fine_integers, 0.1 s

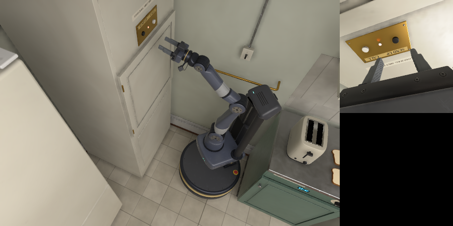R 364 -280 639, 69 -68 25, 70 71 0, 64. Camera 671 628 1389, -20 -53 -82, -94 34 1
36411,-27972,63918,5175,12457,-6597,6415

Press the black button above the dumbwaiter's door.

35962,-27461,63730,5197,12539,-6590,10415
